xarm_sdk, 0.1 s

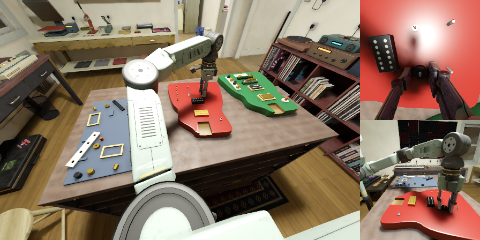R 763 -290 66, 0 0 -100, 96 -27 0, 36. Base. Head -14 48. Camera 232 -19 466, 65 -16 -74, -24 -97 0
arm.set_servo_cartesian([763.5, -289.5, 65.5, 179.9, 0.1, 74.2])
arm.set_gripper_position(253)
base.move(0.0, 0.0, 0.0)
head.move(-13.9, 48.0)

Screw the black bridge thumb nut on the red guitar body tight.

arm.set_servo_cartesian([763.5, -289.5, 65.5, 179.9, 0.1, 81.2])
head.move(-13.8, 48.0)
